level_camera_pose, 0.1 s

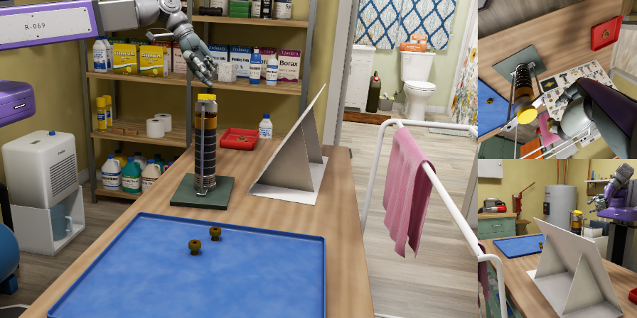R -81 187 1164, 49 37 -79, 30 78 55, 12, tips 15 29 122, 15 76 123, 7 37 86, -9 31 78, -18 32 70. Base. Camera 503, 2 34 94, 100 -5 0
R480547541549537421530578555012t500500500i500500500m500500500r500500500l500500500 B500500500

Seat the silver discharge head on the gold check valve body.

R479545541544544422540569561010t500503500
